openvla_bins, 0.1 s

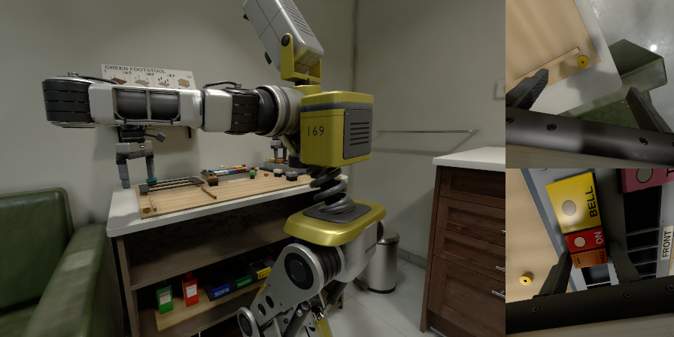R 166 -49 1346, 4 98 18, 84 -13 53, 53. L -363 36 722, 4 98 18, -17 18 -97, 110. Base. Camera 1075, -4 -98 -18

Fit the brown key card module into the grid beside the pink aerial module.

128 125 128 128 128 128 122 128 128 128 128 128 128 255 128 128 128
